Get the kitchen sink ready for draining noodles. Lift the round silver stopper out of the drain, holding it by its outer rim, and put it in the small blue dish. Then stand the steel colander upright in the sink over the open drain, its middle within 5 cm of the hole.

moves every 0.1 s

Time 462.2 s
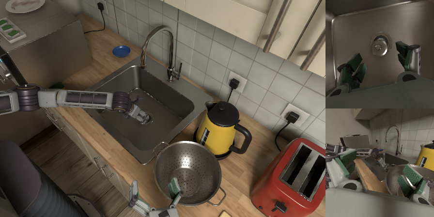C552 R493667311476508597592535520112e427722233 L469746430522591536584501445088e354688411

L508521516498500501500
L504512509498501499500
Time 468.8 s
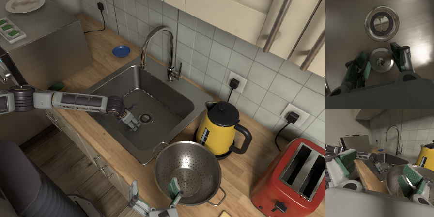C552 R493667311476508597592535520112e427722233 L459760428523594524574500433066e345692414

L503460517502497499500
L505456528502496499500
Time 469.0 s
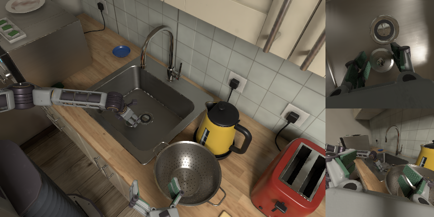C552 R493667311476508597592535520112e427722233 L459752431523594526575500434066e345689416

L508456538503496498500
L509460541503496497500
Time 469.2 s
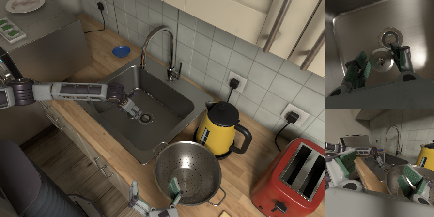C552 R493667311476507597592535520112e427722233 L461743439523593528577500436066e347685418

L509460542503495497500
L508460542504495497500
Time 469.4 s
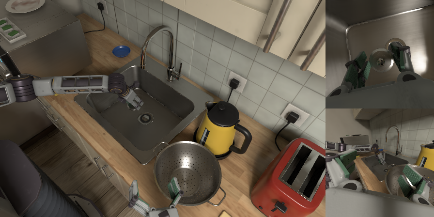C552 R493667311476508597592535520112e427722233 L464736448524592531579500439066e349680419

L508460542504495497500
L508461542504495498500
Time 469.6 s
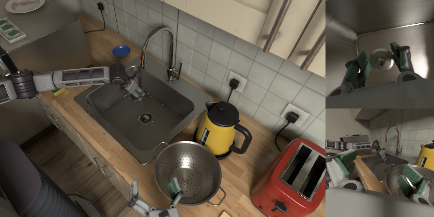C552 R493667311476508597592535520112e427722233 L466727457525591534581500442066e352676420

L507461544504495497500
L504462544505495497500
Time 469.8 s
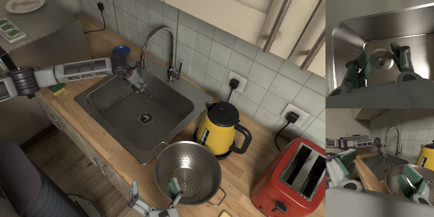C552 R493667311476508597592535520112e427722233 L468720467525589537583500445066e355670419

L498466547505495497500
L494469548505495497500
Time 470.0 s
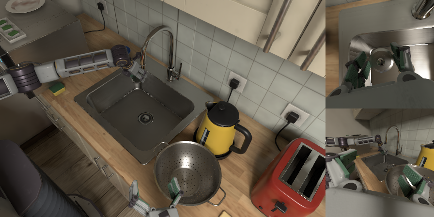C552 R493667311476508597592535520112e427722233 L468712476525588541585500448066e358665419

L487473550506494497500
L482477550506494497500
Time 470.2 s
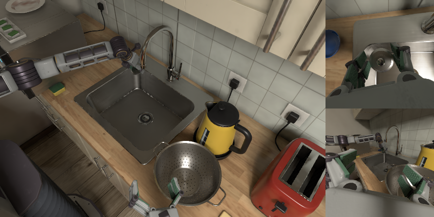C552 R493667311476508597592535520112e427722233 L466707487525586545588500452066e360660419

L476483551506494497500
L472488550507495497500
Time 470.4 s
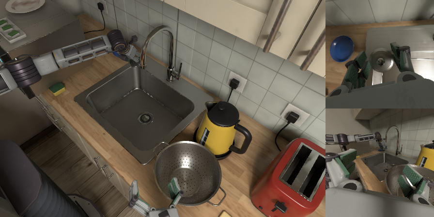C552 R493667311476508597592535520112e427722233 L462703498524584549590500456066e360657419

L467492549507495497500
L464496547506495497500
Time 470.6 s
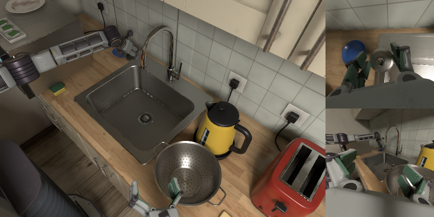C552 R493667311476508597592535520112e427722233 L456702509524581554591500459066e358656421

L464497546506495497500
L466497542506496497500
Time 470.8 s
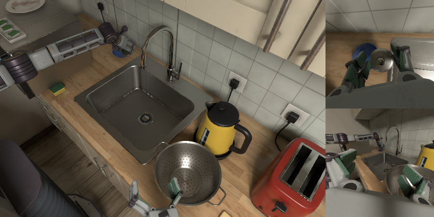C552 R492667311476508597592535520112e427722233 L449702519524578558593500462066e356656423

L472497533505496498500
L479498523504497498500
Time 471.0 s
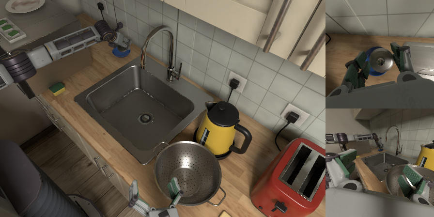C552 R492667311476508597592535520112e427722233 L443701527523575561594500465066e355655424

L489498510
hold
